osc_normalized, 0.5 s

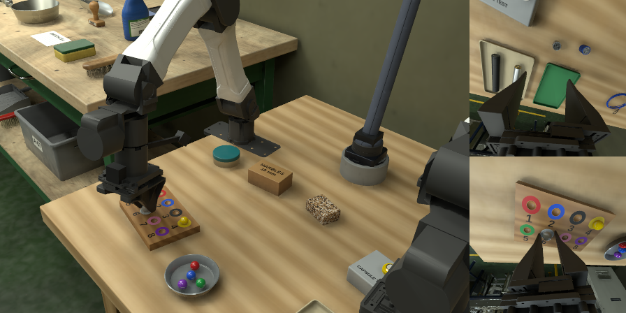R 408 -241 28, 15 4 -99, -20 98 1, 26. L 397 294 111, -2 -2 -100, -1 100 -2, 75. Camera 855 367 599, -64 -55 -53, -66 76 0

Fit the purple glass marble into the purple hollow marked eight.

[0.229, 0.214, 0.295, 0.039, -0.259, -0.033, 0.32, 0.000, 0.000, 0.000, 0.000, 0.000, 0.000, -1.00]
